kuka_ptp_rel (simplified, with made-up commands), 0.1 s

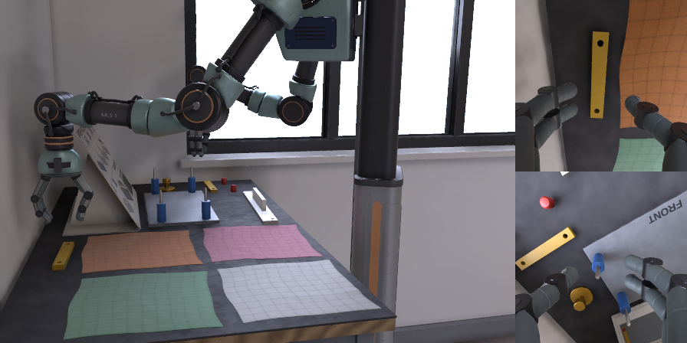R joints 8 11 105 12 -112 -87, 450 -288 155, 0 0 -100, 0 100 0, 48, tips 0 -33 146, 12 32 147, -12 32 147. L joints 27 11 67 9 -94 20, 560 323 98, 0 0 -100, -91 -41 0, 50, tips 0 34 146, 12 -33 147, -12 -33 147. Torso joints 856. Base. Camera -113 1347 426, 22 -96 -19, -97 -23 1

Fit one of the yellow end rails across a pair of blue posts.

R: PTP_REL {A1 0.03, A2 -0.02, A3 -0.05, A4 -0.02, A5 0.00, A6 -0.01}
R: GRIP(48.8)
L: PTP_REL {A1 0.05, A2 -0.02, A3 -0.54, A4 -0.03, A5 0.47, A6 -0.08}
L: GRIP(48.3)
L: SET_thumb({thumb_x 0.0, thumb_y -2.8, thumb_z -0.1})
L: SET_index({index_x 0.0, index_y 2.7, index_z 0.0})
L: SET_middle({middle_x 0.0, middle_y 2.7, middle_z 0.0})
